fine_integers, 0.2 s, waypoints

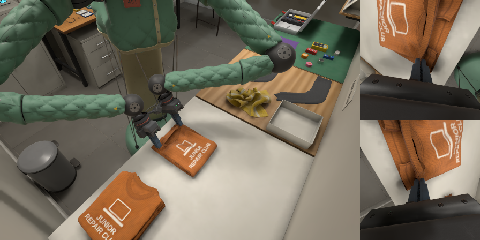R 575 -108 842, 45 27 -85, 73 43 53, 3. L 497 22 842, 45 27 -85, -73 -43 -53, 3. Base. Camera 1057 -200 1586, -60 24 -77, 37 93 0
57467,-10780,84187,13786,24199,6963,280,49695,2198,84223,-22879,13005,-3649,315,0,0,0

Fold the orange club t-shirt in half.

57151,-10873,83587,13781,24185,6980,37,49451,2076,83615,-22865,12998,-3650,0,9,1,-4
